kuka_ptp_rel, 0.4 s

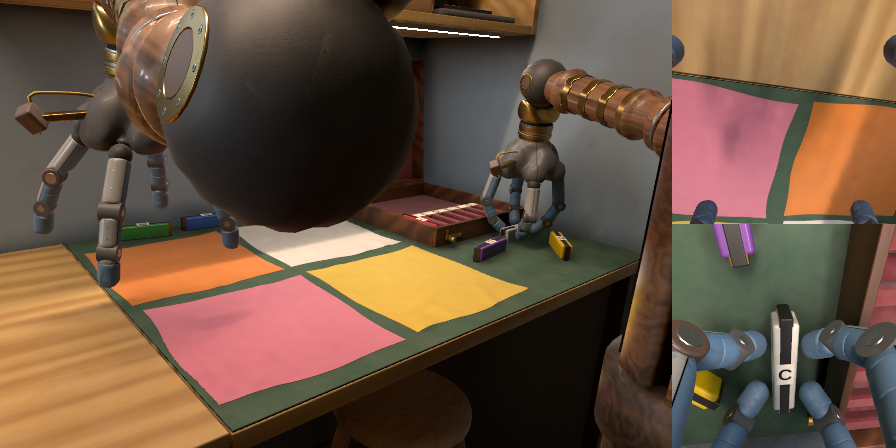R joints -17 -7 26 106 -1 -92 26, 521 -348 31, 14 -9 -99, 82 -56 16, 46, tips 0 -33 179, 33 0 178, 0 33 178, -33 0 179. L joints -46 -24 53 125 18 -102 -113, 438 386 128, 14 2 -99, 40 91 8, 195, tips 0 110 179, 110 0 179, 0 -110 179, -110 0 179. Torso joints 550. Base. Camera -223 471 324, 85 -46 -28, -47 -88 3

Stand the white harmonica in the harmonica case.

R: PTP_REL {A1 0.03, A2 -0.08, A3 -0.04, A4 -0.51, A5 0.03, A6 0.58, A7 0.03}
R: SET_index({index_x 1.5, index_y 0.5, index_z 1.0})
